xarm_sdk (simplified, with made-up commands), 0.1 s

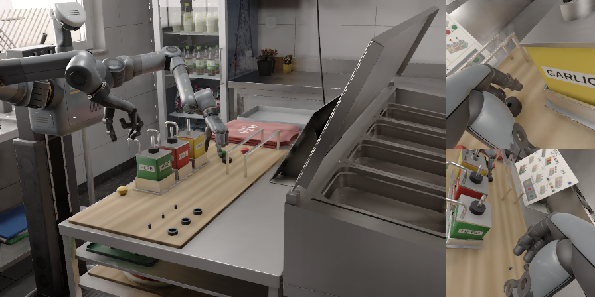R 525 -318 245, 1 0 -100, 59 81 1, 36, tips 17 21 124, 26 73 125, 6 73 125, -13 40 66. L 565 190 48, 1 -16 -99, -86 50 -9, 70, tips 21 12 122, 29 -106 124, 6 -44 80, -13 -40 72. Base. Camera 1389 -1451 649, -41 86 -31, 90 43 -2
right.set_servo_cartesian([525.1, -318.2, 245.2, 179.7, 0.2, 144.2])
right.set_gripper_position(319)
right.move_thumb(16.9, 20.6, 123.7)
right.move_index(25.9, 73.0, 124.9)
right.move_middle(5.6, 73.3, 124.5)
right.move_ring(-13.1, 40.3, 66.3)
left.set_servo_cartesian([565.2, 189.6, 47.5, -174.5, -7.5, -121.0])
left.set_gripper_position(620)
left.move_thumb(20.8, 11.6, 122.4)
left.move_index(29.0, -105.6, 123.6)
left.move_middle(5.6, -44.3, 80.4)
left.move_ring(-13.0, -39.7, 71.5)
base.move(0.0, 0.0, 0.0)

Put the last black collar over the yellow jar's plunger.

right.set_servo_cartesian([526.2, -318.3, 244.8, 179.7, 0.1, 144.2])
right.set_gripper_position(323)
right.move_thumb(17.0, 21.2, 123.6)
right.move_index(26.2, 73.2, 124.9)
right.move_ring(-13.4, 39.9, 66.1)
left.set_servo_cartesian([566.3, 189.7, 47.1, -174.6, -7.4, -121.1])
left.set_gripper_position(629)
left.move_thumb(16.8, 13.0, 121.6)
left.move_index(29.2, -105.9, 123.9)
left.move_middle(5.6, -43.2, 75.7)
left.move_ring(-13.0, -39.9, 67.1)
base.move(0.1, 0.0, 0.0)
